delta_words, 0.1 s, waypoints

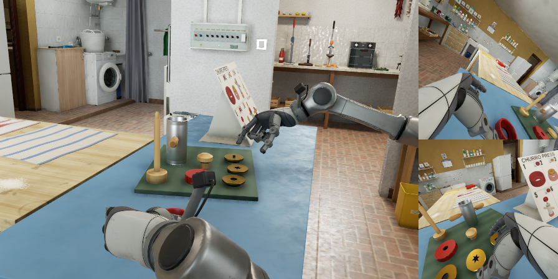R 131 293 1000, -55 71 -44, -60 4 80, 52, tips 11 4 134, 16 97 135, 7 47 80, -11 44 71. L -86 287 544, 10 34 93, 99 -2 -10, 73, tips 9 10 133, 16 -112 134, 7 -47 80, -11 -44 72. Base. Camera 381, 1 27 96, 100 -4 0

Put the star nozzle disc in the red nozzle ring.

R left 2 away 1 tipaway 0 open 1t500500500i500500500m500500500r500500499 L right 2 down 18 away 25 tipnear 3 cw 6 close 1t500500500i501500501m500500500r500500500 B500501500
